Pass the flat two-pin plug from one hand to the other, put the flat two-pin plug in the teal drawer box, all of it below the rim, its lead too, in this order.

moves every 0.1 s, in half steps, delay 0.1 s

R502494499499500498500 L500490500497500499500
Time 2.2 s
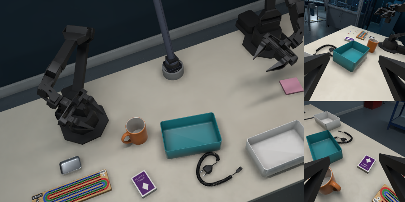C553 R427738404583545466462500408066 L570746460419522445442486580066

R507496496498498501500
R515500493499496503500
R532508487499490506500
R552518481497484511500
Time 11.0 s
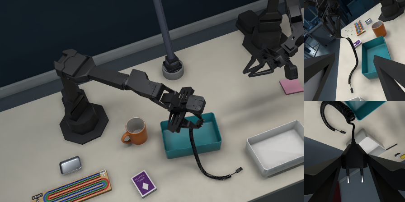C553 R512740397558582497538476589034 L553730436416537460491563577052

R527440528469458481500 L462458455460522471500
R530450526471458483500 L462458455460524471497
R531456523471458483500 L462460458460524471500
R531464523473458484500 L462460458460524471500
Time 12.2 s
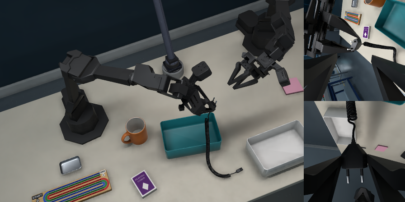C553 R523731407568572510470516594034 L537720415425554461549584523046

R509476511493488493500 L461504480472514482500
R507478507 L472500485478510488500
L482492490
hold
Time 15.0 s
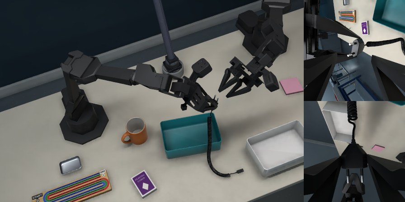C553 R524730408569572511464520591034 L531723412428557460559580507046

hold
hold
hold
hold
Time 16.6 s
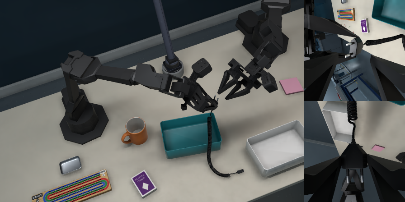C553 R524730408569572512464520591034 L530725410429557458562579502043

L468508490
L467506485490502499500
L468508482
L472498482
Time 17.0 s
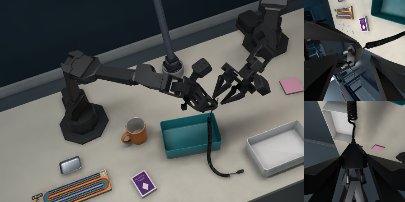C553 R524730408569572512464520591034 L525729409430557456564577497043

L477492486494500501464
hold
L491484494495498503500
hold
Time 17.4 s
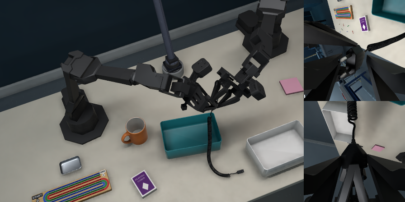C553 R524730408569572512464520591034 L522731407430557456565576496028

hold
hold
hold
hold
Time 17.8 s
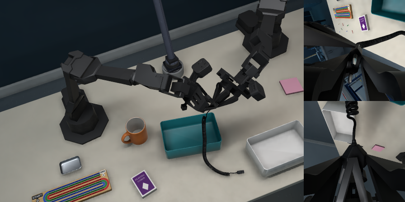C553 R524730408569572512464520591031 L522732406431557456565576496015

hold
hold
hold
hold
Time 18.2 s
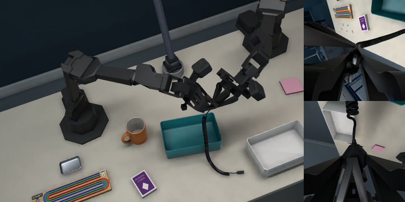C553 R524730408569572512464520591031 L522732406431557456565576495015

hold
hold
hold
hold
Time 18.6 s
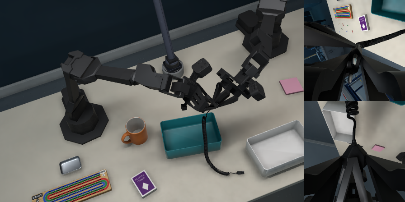C553 R524730408569572512464520591031 L522732406431557456565576495015

hold
hold
hold
hold
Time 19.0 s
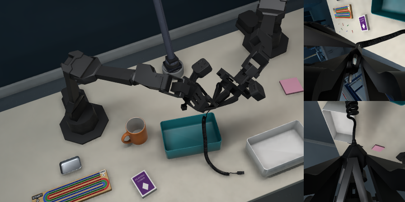C553 R524730408569572512464520591031 L522732406431557456565576495015

hold
hold
hold
hold
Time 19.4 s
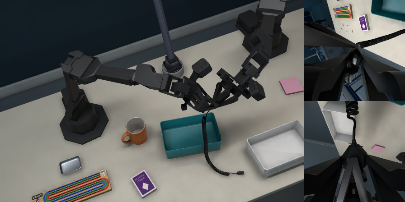C553 R524730408569572512464520591031 L522732406431557456565576495015

hold
hold
hold
hold
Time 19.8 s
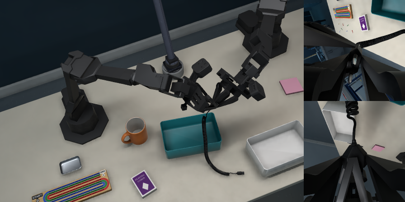C553 R524730408569572512464520591031 L522732406431557456565576495015

hold
hold
hold
hold
